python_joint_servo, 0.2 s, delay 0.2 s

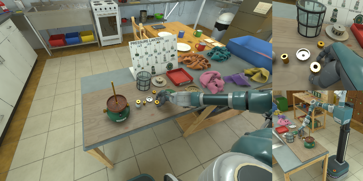R joints 80 81 -118 111 -158 23 -75, 485 -314 28, 15 39 -91, 94 -34 0, 27, tips 15 18 124, 15 77 125, 7 43 70, -10 41 61, -22 40 55. Torso joints 706. Base. Head -20 48. Camera 127 -32 626, 63 -23 -74, -34 -94 0
arm.servo_j([1.403, 1.416, -2.061, 1.930, -2.751, 0.406, -1.307])
arm.gripper.move(0.027)
arm.move_thumb(0.015, 0.018, 0.124)
arm.move_index(0.015, 0.077, 0.125)
arm.move_middle(0.007, 0.043, 0.070)
arm.move_ring(-0.010, 0.041, 0.061)
arm.move_little(-0.022, 0.040, 0.055)
torso.move(0.706)
base.move(0.000, 0.000, 0.000)
head.move(-0.348, 0.836)

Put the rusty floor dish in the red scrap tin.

arm.servo_j([1.449, 1.442, -2.064, 1.961, -2.664, 0.428, -1.393])
arm.gripper.move(0.025)
arm.move_thumb(0.015, 0.019, 0.124)
arm.move_index(0.015, 0.074, 0.125)
arm.move_middle(0.006, 0.044, 0.074)
arm.move_ring(-0.010, 0.041, 0.065)
arm.move_little(-0.021, 0.039, 0.060)
